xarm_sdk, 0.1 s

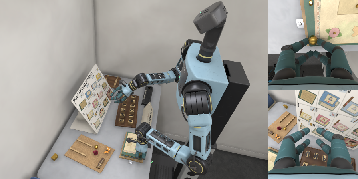R 482 -82 209, 71 27 -65, 36 -93 0, 16, tips 19 -16 131, 19 16 131, -19 16 131, -19 -16 131. L 240 178 48, -8 1 -100, -7 -100 -1, 17, tips 18 16 130, 19 -17 130, -19 -6 127, -19 6 127. Base. Camera 254 830 1083, 9 -76 -64, -98 -19 9
right.set_servo_cartesian([481.8, -81.5, 208.8, 179.7, -49.5, 21.0])
right.set_gripper_position(125)
right.move_thumb(18.6, -16.3, 131.1)
right.move_index(18.6, 16.3, 131.3)
right.move_middle(-18.6, 16.2, 130.8)
right.move_ring(-18.6, -16.3, 131.3)
left.set_servo_cartesian([240.2, 177.7, 48.2, -179.5, 4.6, -3.9])
left.set_gripper_position(126)
left.move_thumb(18.1, 15.5, 130.3)
left.move_index(18.6, -17.3, 130.3)
left.move_middle(-18.6, -6.3, 126.6)
left.move_ring(-18.6, 6.2, 126.6)
base.move(0.0, 0.0, 0.0)

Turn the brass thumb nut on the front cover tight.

right.set_servo_cartesian([482.1, -81.6, 208.5, 179.8, -49.5, 21.0])
right.move_thumb(18.6, -16.5, 131.2)
right.move_middle(-18.6, 16.3, 131.6)
left.set_servo_cartesian([244.7, 188.2, 47.8, -180.1, 4.6, -39.5])
left.set_gripper_position(14)
left.move_thumb(18.1, 4.0, 126.3)
left.move_index(18.6, 0.6, 122.8)
left.move_middle(-18.6, 0.7, 123.7)
left.move_ring(-18.6, -0.7, 123.7)
base.move(0.0, 0.1, 0.0)
